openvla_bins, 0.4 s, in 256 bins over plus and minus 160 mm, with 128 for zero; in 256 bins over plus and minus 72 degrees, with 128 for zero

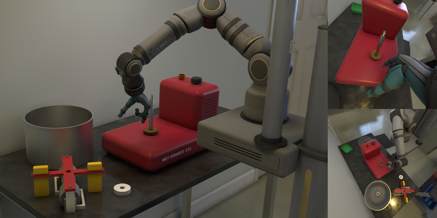R -105 29 1614, -46 78 43, 85 24 47, 51, tips 13 -4 105, 13 82 105, 5 37 62. Base. Camera 731, 4 -94 -33

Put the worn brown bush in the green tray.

168 136 148 149 140 115 163 128 128 128 128 128 128 128 128 128 128 128 128
